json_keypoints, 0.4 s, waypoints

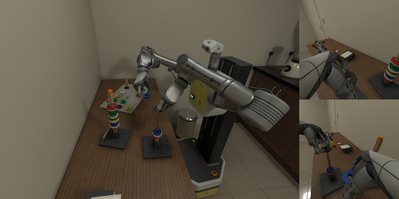R 518 86 262, -32 39 -87, 78 63 0, 25, tips 15 21 122, 17 77 123, 7 48 68, -12 47 60. L 499 248 286, 41 -28 -87, -56 -83 0, 27, tips 15 -21 122, 17 -80 124, 7 -48 68, -11 -47 60. Base. Camera 691 834 710, -21 -83 -52, -97 23 2
{"right": {"points": [555.5, 39.1, 365.8, 500.2, 71.4, 261.9, 535.2, 99.8, 261.9], "thumb": [14.9, 21.5, 122.0], "index": [17.1, 77.2, 123.3], "middle": [6.8, 48.2, 68.0], "ring": [-11.5, 46.6, 60.2]}, "left": {"points": [449.5, 281.2, 390.7, 485.5, 228.4, 286.4, 511.9, 267.5, 286.4], "thumb": [14.7, -20.6, 122.5], "index": [16.6, -79.8, 123.8], "middle": [7.0, -48.2, 67.9], "ring": [-10.8, -47.0, 60.2]}, "base": [0.0, 0.0, 0.000]}

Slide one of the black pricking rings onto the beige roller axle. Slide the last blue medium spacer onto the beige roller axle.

{"right": {"points": [554.7, 39.3, 366.5, 505.3, 76.5, 262.5, 528.6, 95.4, 262.6], "thumb": [16.0, 27.8, 121.1], "index": [18.1, 70.6, 121.3], "middle": [6.8, 47.7, 68.5], "ring": [-11.0, 45.9, 60.6]}, "left": {"points": [449.6, 280.1, 306.3, 490.9, 233.7, 202.3, 508.8, 260.4, 202.5], "thumb": [18.7, -34.6, 119.5], "index": [19.1, -65.8, 119.1], "middle": [7.0, -47.7, 68.4], "ring": [-10.8, -46.3, 60.6]}, "base": [0.1, 0.0, 0.000]}
